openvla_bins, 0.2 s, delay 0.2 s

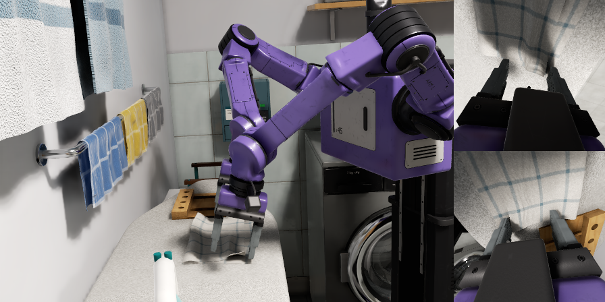R 15 148 1294, -18 96 24, -98 -18 2, 67. L 13 198 1072, -18 95 25, 98 19 -1, 67. Base. Camera 612, -7 -97 -23

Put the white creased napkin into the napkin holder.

130 128 128 128 128 128 207 131 128 128 128 128 128 207 128 128 128
